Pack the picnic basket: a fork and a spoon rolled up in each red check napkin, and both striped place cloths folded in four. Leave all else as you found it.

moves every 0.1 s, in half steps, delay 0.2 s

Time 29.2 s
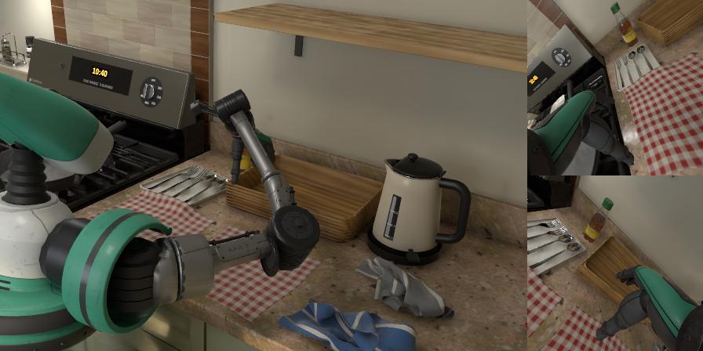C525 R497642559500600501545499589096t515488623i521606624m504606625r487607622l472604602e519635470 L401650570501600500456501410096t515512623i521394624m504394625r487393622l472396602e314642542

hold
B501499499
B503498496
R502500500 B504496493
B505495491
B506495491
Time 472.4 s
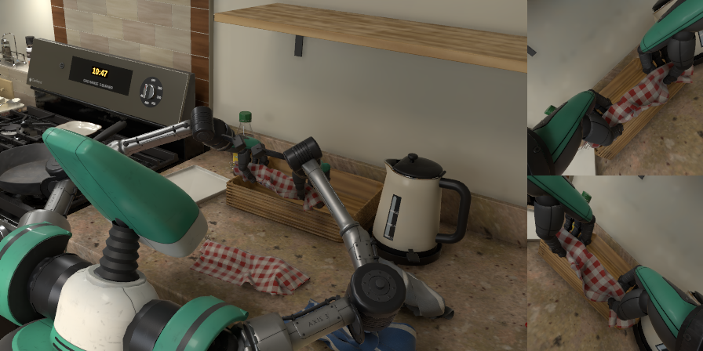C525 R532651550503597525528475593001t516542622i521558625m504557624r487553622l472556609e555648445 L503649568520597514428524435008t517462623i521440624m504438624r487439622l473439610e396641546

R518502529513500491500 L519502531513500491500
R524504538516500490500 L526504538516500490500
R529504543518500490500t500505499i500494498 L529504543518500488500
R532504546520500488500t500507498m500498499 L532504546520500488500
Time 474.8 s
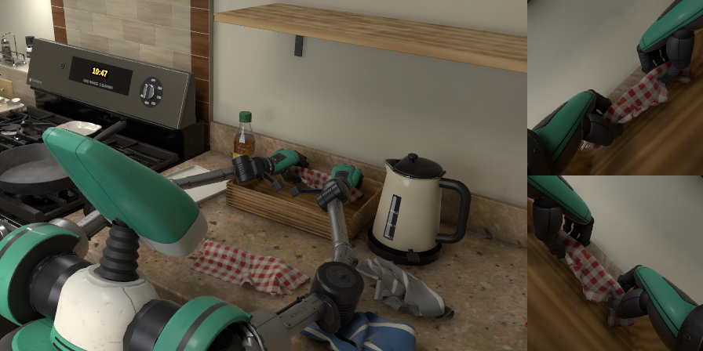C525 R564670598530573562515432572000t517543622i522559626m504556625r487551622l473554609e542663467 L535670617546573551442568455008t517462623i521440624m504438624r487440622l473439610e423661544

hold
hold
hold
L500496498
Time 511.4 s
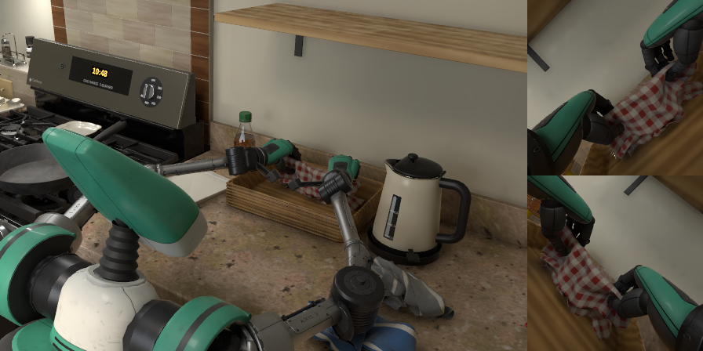C525 R560660589525573564508433574000t518544622i521559626m504556624r488553622l473555609e550659457 L529659608543572554443568453005t518462624i520440625m504445623r487447622l473443610e413651546

R500514502i500493498m500499499r500499500l500499500 L500514502500500498500
R502508500t499506498 L500508502
R500502500
hold
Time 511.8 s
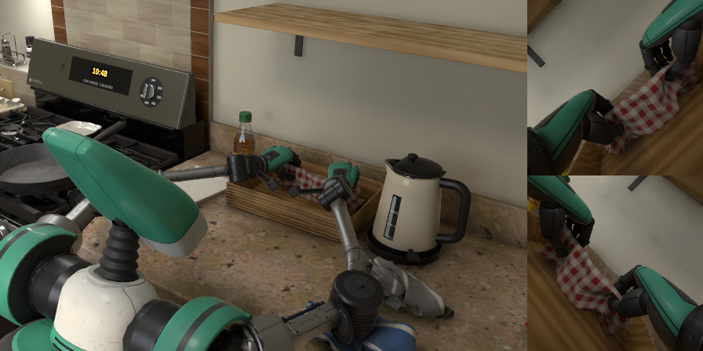C525 R560665590525573564508433574001t517542623i520559626m504557625r488553622l473555609e550661457 L530664608543572554444568453004t518462624i520440625m504445623r487447622l473443610e413654547

Ri500493498
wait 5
R500500498500500498500 L500500498
R500502498
R499504496 L497502496
R497506496 L497504496
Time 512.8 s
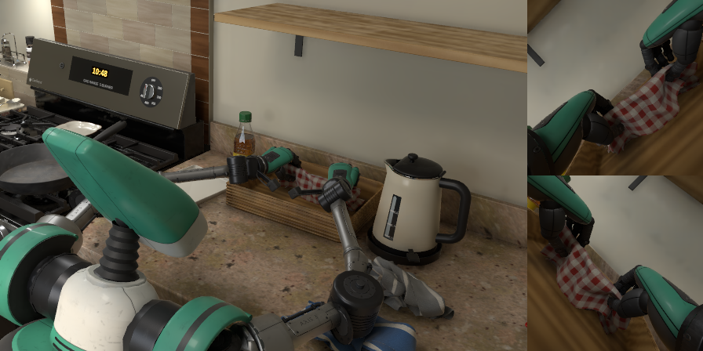C525 R560665590526573564508433574001t517542624i521559626m504557624r488552622l473554609e550662457 L530664608543572554444569453004t518462624i520440625m504445623r487447622l473443610e413655547

R497508495 L497508495498500500500
R496508493498500502500 L494508493
R496508491495500503500t500508497i500492497m500499500 L494508491496500503500
R494506491493500504500t500510496i499491496m500498499 L494506491495500503500
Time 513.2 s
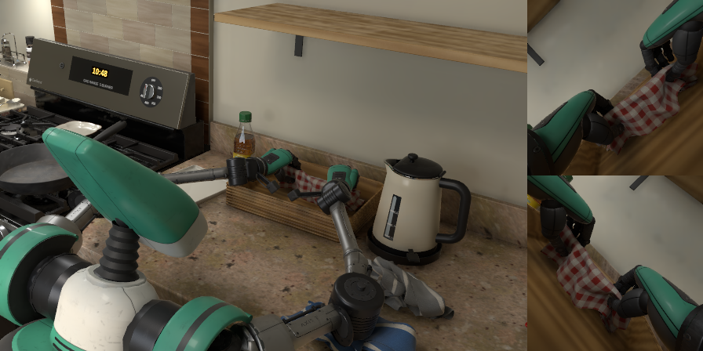C525 R560666589526573564508433574001t517542624i521559626m504557624r488552622l473554609e550663457 L529666608543572554444568453004t518462624i520440625m504445623r487447622l473443610e412655547

R494506489493500504500t500512495i499490496 L494504491493500504500
R492504489493500504500t500514494i499489496m500497499 L492504489491500506500
R494504489493500504500t500515494i500487496 L494502489493500506500
R494502491495500503500t500516494 L494502491495500503500
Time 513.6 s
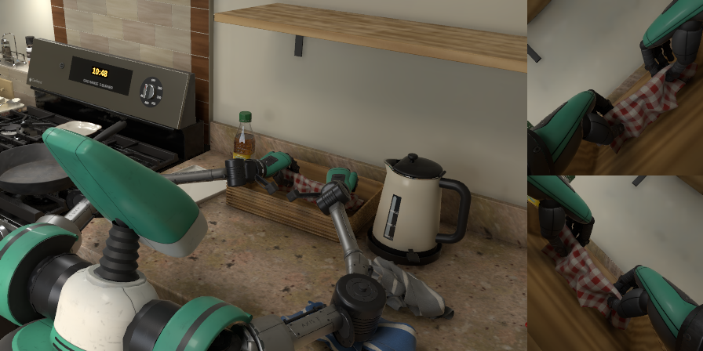C525 R559668587524576561510436576000t517543623i521559626m504556624r488552622l473554609e551662456 L528668606542575551443565451004t518462624i520440625m504445623r487447622l473443610e411655547

R497502495496498503500t500516493 L497502495496500503500
R497500496496498503500m500497498r500499500l500499500 L497500496496500503500
Rt500516493i499486495m500496498
hold
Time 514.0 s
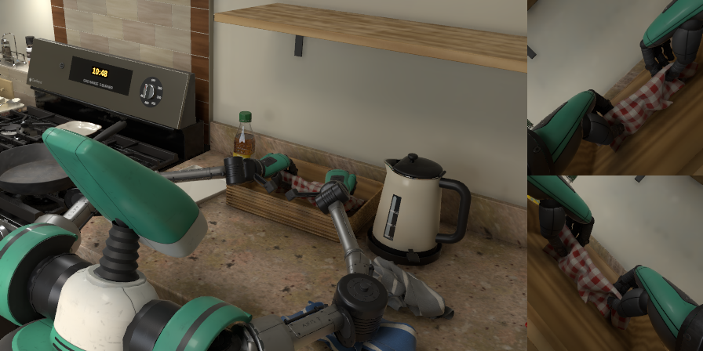C525 R557669586522579558511439579000t517543623i522559626m504556624r488552622l473554609e551661455 L527669604539578548441561448004t518462624i520440626m504445623r487447622l473443610e410654547

hold
hold
Rt499510496i499490497m501499500
Rt498505498i499493497m501500500
hold
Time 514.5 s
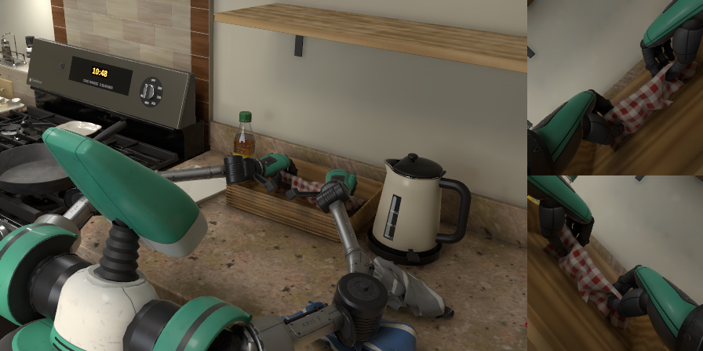C525 R557670585521579557511440579000t518543623i522558626m504555624r488551622l473553609e551661455 L527669604539579547440561447004t518462624i520440626m504445623r487447622l473443610e410654547

hold
Ri499493498
hold
hold
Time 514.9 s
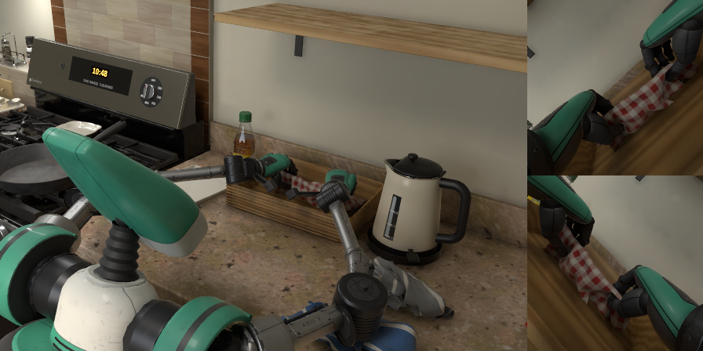C525 R557670585521579557511440579000t517543623i521558626m505556624r488551622l473553609e551661455 L527669604539579547440561447004t518462624i520440626m504445623r487447622l473443610e410654547

hold
R500500498
R497500496498500500500 L497500496498500500500
R497502495496500503500 L497502495496500503500
R497504495493500504500 L497504495493500504500e500488498
R496508493491500504500 L496506493491500506500
R494508491491500506500 L494506491489500506500
R494506491489500506500 L494506491489500506500
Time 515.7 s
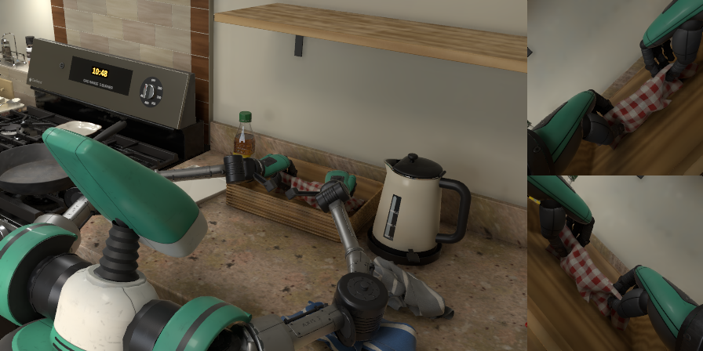C525 R557670585520581555512443581000t517542623i521558626m505556624r488551622l473553609e551660455 L526670603538581545439558446004t518462624i520440626m504445623r487447622l473443610e410653547

R494506493489500506500 L494506493489500506500
R494506493489500506500 L494506493489500506500
R496506493489500506500 L496506493489500506500
R496506493491500506500 L497506495491500506500
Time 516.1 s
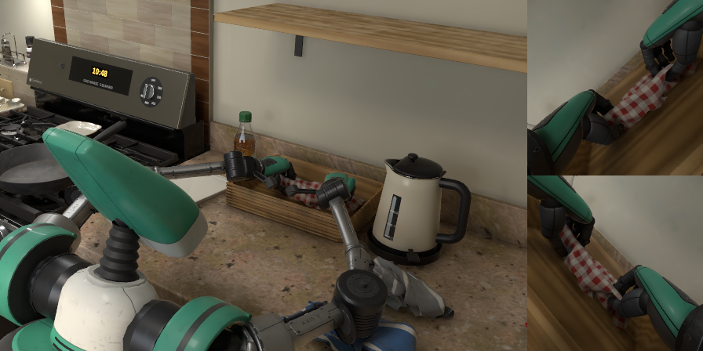C525 R556673583516586548515449585000t517542623i521558626m505556624r488551622l473553609e551659455 L525672601534586538437551442004t518462624i520440626m504445623r487447622l473443610e410651547

R497508495491500504500 L497508495491500506500
R497506496493500504500 L497508495493500504500
R497504496495500503500 L497506496495500503500
R497504496496500503500
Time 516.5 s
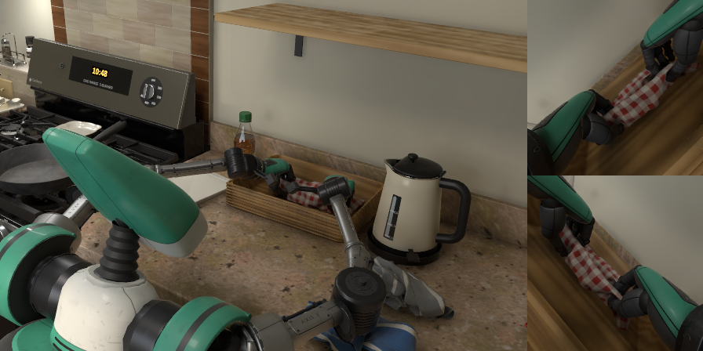C525 R555675581512590542517456588000t517542623i521558626m505556624r488551622l473553609e551658456 L524674600530590532435544438004t518462624i520440626m504445623r487447622l473443610e411651547

L498500498498500502500
hold
hold
hold
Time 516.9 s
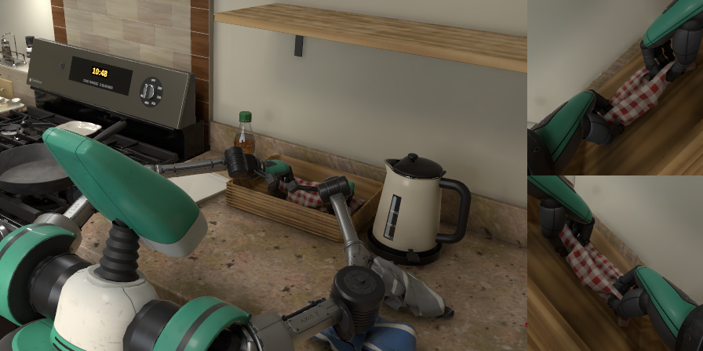C525 R554676581511591539517459590000t517542623i521558626m505556624r488551622l473553609e550658457 L524675600529591530434541437004t518462624i520440626m504445623r487447622l473443610e412651546

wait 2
L500500498
Rt499505498 Lt499483494i500511496
R500500498t499501500i500496499m500500501r500503500l499503500 Lt498491497i500508498m500499501r500498500l499499500
Rt498492501i500502499m499504501r500507500l500506500 Lt497502500i501501500m500495502r500493500l499494500
Rt498490501i500503500m499505501r500507499l500507500 Lt497505501i501499500m500494502r500492500
Rt499491501i500504500r500507500l500507500 Lt496506500l500494499
Rt499492501l500505500 Lt496505500i501499499l500498499
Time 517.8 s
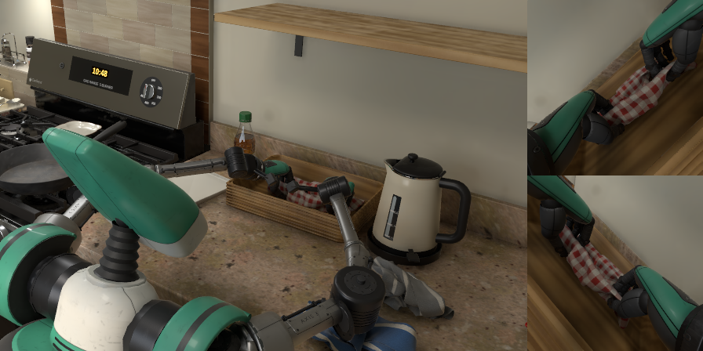C525 R554676581511591539517459590002t516540624i521558626m504557625r488554622l472556609e550658457 L524675599528591530434541437006t518463624i520440626m504444624r487444622l473441610e412651546

Rt499493501i500501500 Lt497505500l500499500
hold
Rt499490501i500503500m500503500r500504500l500504500 Lt498508501i500496500m500496500r500497500l500497500
R500500500t500489501 L498500500t498509501l500497500
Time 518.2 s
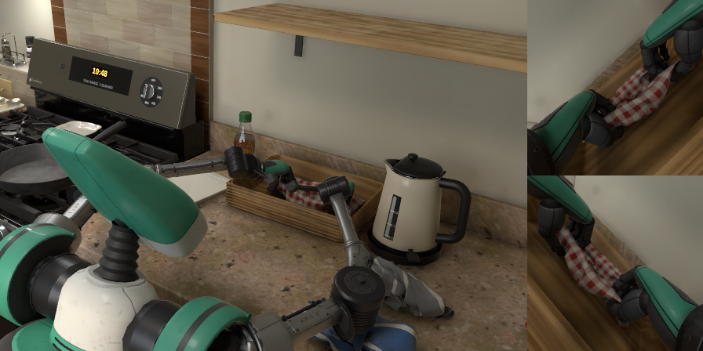C525 R554675581511591540517459590012t515534624i521561626m504562626r488561622l473563609e550658457 L524675599528591530434541437013t515466624i521438625m504439625r487438622l472436609e412651546

R500500498t500487501i500504500m500504500r500505500l500505500 L498498498t498513501i500494500m500494500r500494500l500494500
R500500498t500486501i500504500m500505500r500505500l500504500 Lt498513501
R500500498t500486501i500505500r500505500l500504500 L500498500t499514500i500496500m500495499r500495500l500495500
R500500500t500485500i500506500m500506500r500505500l500505500 L500500500t500514500i500496500m500495500r500495500l500495500
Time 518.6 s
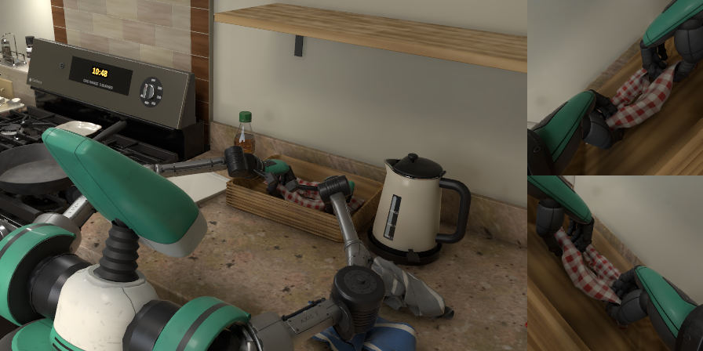C525 R554675581511591540517459590020t515529624i521565626m504565626r488565622l473567609e550658456 L524674599528591530434541437021t514471624i521434625m504435626r487435622l473432609e412651546

R500500500t500486500r500504500l500504500 L500500498t500514500i500496500m500495500r500495500l500495500
R498500498t500484500i500506500m500506500r500506500l500506500 L500498498t501514500i500495500m500495500r500495500l500495500
R498498498t500486500l500505500 L500496498t501515500i500494500m500494500r500494500l500494500
R500494500t500486500i500505500m501505500r500505500l500505500 L500492498t501513500l500496500
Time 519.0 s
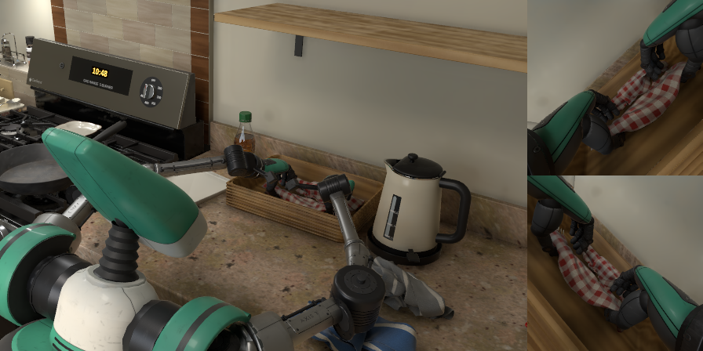C525 R554674580511591540517459590036t515520623i521571626m503571626r488571622l473573609e550658456 L523674599528591530434541437036t514479623i521429625m504428625r487428622l473426609e412651546

R500488500t500488500i500504500r500504500l500504500 L502486500t501511500i500497500m500497500r500497500l500497500
R500480500t500492500 L502480500t501507501
R500474500t500499501m500502500l500502500 L500472498t500496501i499501500r500498500l500498500
R500470498t500508501 L498470498t500485501i499505500m500502500l500499500
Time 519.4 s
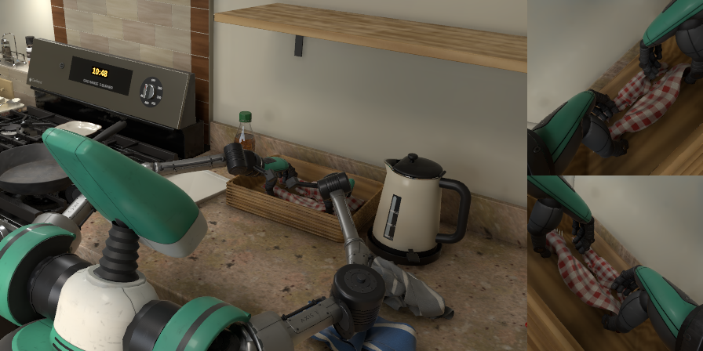C525 R554673580511591539517460590055t515507624i521577626m504577626r488578622l472579609e550657457 L523672599528591529434540437055t515493623i522423625m504423625r487422622l473420609e412650546

R497470496t500506501i500499500m500500499r500501500l500501500 L498470498t500494500i500498500m500499500l500499500
R495468495t500502500i500501500m500501500 L497470495t500499500i500497500e499480496
R492466489t500504500m500501500r500501500l500501500 L494466489
R488462482 L488462482t500501500
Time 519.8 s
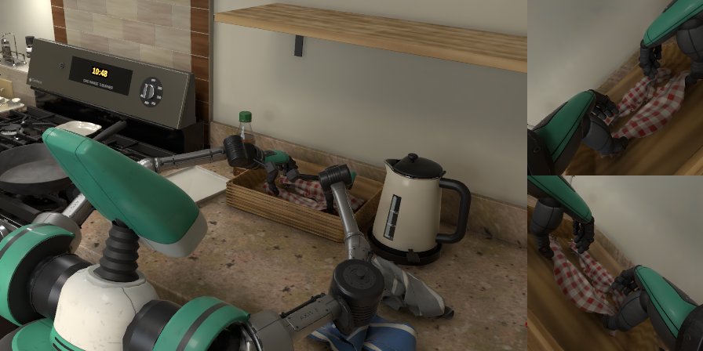C525 R554667580511591539517459590053t515510625i521578626m504578626r488579622l472581609e550655457 L523666599528591529434541437046t515485624i521425625m504423625r487421622l473419609e412648546

R485460475i500501500m500501500r500501500 L485458477t500499500i500499500m500499500r500499500l500499500
R484458471 L482456471
R482460471 L482460471i500499500
R485462475 L485464475t500499500
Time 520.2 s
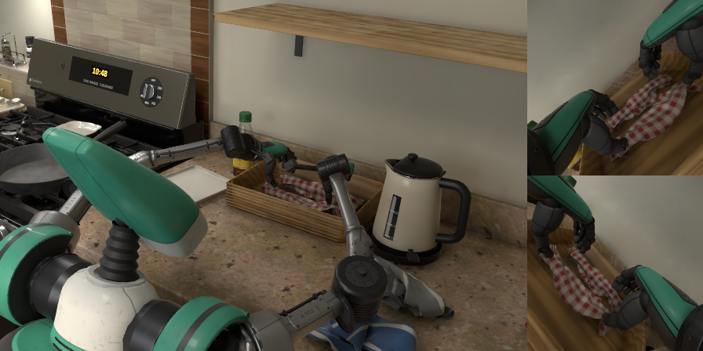C525 R552659577511591540517459590051t515513625i521579626m504579626r488580622l472582609e550652455 L521659595528591530434541437052t515488624i521421625m504421625r487420622l473418609e410644545

R486472480i500501500l500501500 L488472480i500499500m500499500
R491480487 L491480487
R494490493 L494490493
R497496496 L497496496
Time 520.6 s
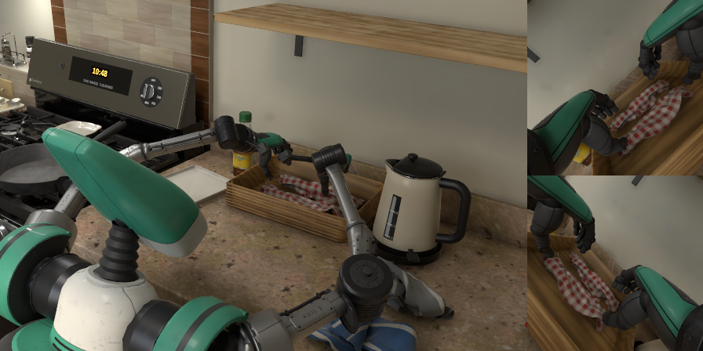C525 R548652571511591540517459590051t515514625i521580626m504580626r488580622l472582609e552649452 L518651590528591530434541437051t515487624i521420625m504420625r487420622l473418609e406641545

hold
hold
hold
hold
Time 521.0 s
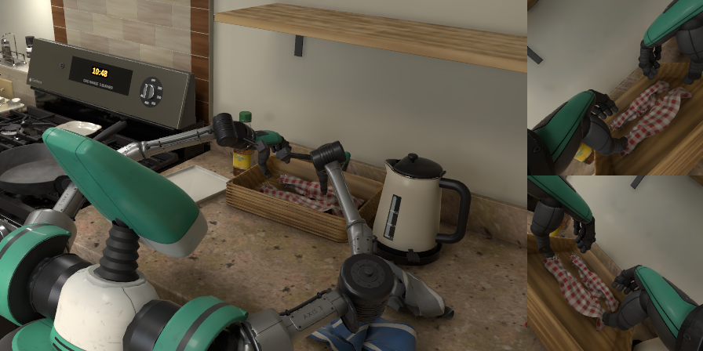C525 R547651570511591539517459590051t515514625i521580626m504580626r488580622l472583609e552648451 L517650589528591529434541437052t515487624i521420625m504420625r487420622l473418609e406640545

R500492498 L500492498
R497476496e493480497 L499474496e508508500
R497456495e487460495 L497454495502500498500e514510497
R497440495502500500500e482446493 L495442495e516498490
R497440495e481444496 L495440497502498500500e521490485
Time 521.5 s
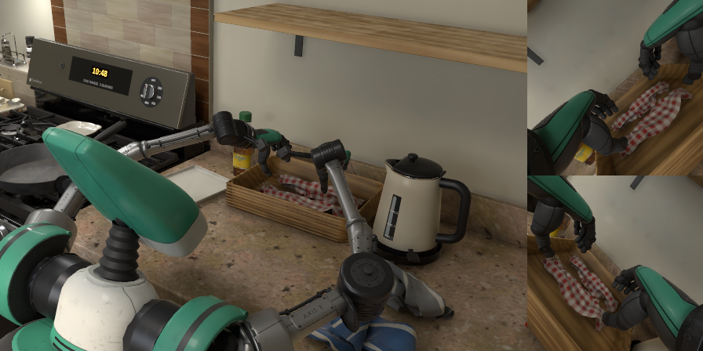C525 R547649570511591539517459590051t515514625i521580626m504580626r488580622l472583609e551647451 L517648589528591529434541437052t515487624i521420625m504420625r487420622l473418609e406641545

R498450498e481450498 L500450500e521486483
R502458502e483454497 L502458502e517482482
R503462504e483454497 L503462504e515478483
R500464502e485456497 L500464502e513480483
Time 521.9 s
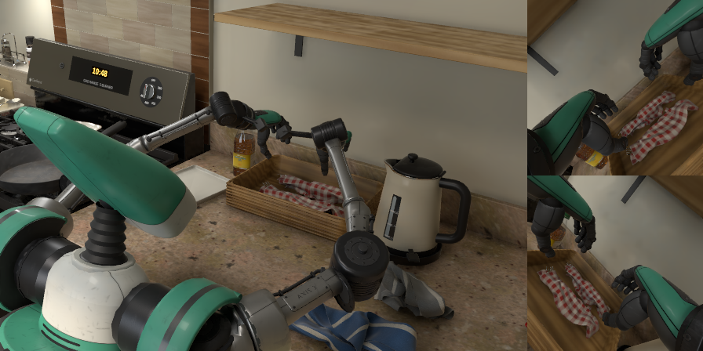C525 R547636569511591540517459589051t515514625i521580626m504580626r488580622l472583609e547635450 L516635588529591530434542437052t515487624i521420625m504420625r487420622l473418609e410639542

R500470500e487464497 L500470500e513484483
R500470500e485462499 L500470502e514484481
R501476504e485460497 L503476504500500500500e516484478
R503490504498500500500e487472499 Le517498482
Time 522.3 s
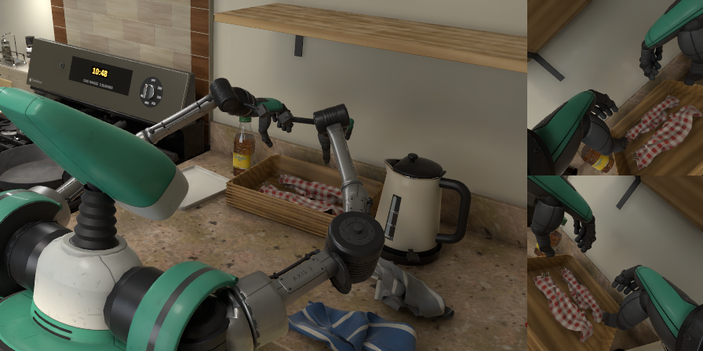C525 R547628570511591540517459589051t515514625i521580626m504580626r488580622l472583609e544626450 L516627588529591530434541437052t515487624i521420625m504420625r487420622l473418609e414635539

L500504502
R500506502
L501500504
L500494500500500500500
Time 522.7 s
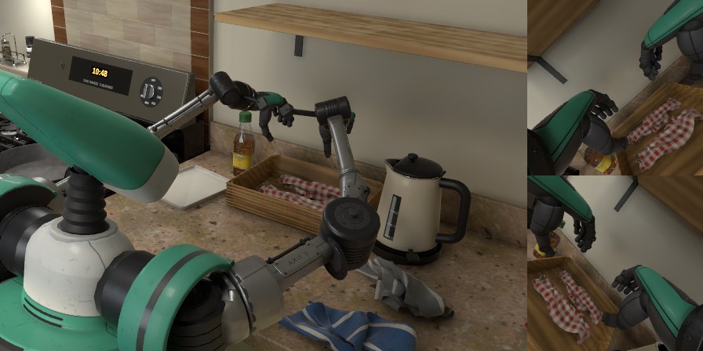C525 R547625570510592539517460590051t515514625i521580626m504580626r488580622l472583609e542620450 L517625588529591530434541437052t515487624i521420625m504420625r487420622l473418609e416633535

hold
B496499500
B484498500
B469497500
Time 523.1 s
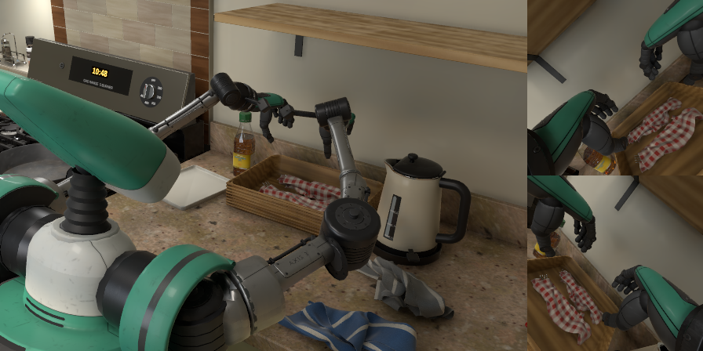C525 R547626570510592539517460590051t515514625i521580626m504580626r488580622l472583609e542620450 L517625589528591530434541437052t515487624i521420625m504420625r487420622l473418609e417634535

B456495500
B449494500
B448494500
B455494500
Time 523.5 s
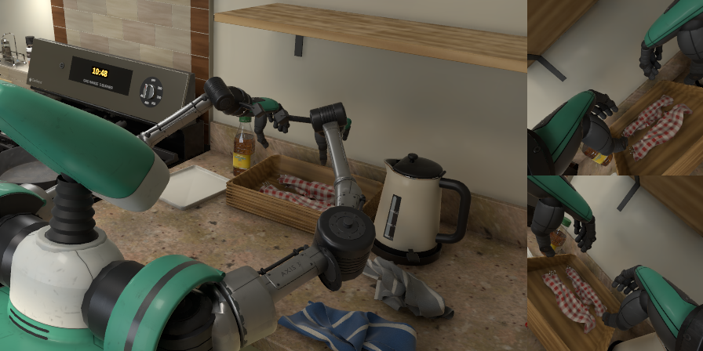C525 R543627561510592538517460590051t515514625i521580626m504580626r488580622l472583609e537620439 L512626580528591529434541437052t515487624i521420625m504420625r487420622l473418609e411633524

B467495501
B482498501
hold
hold
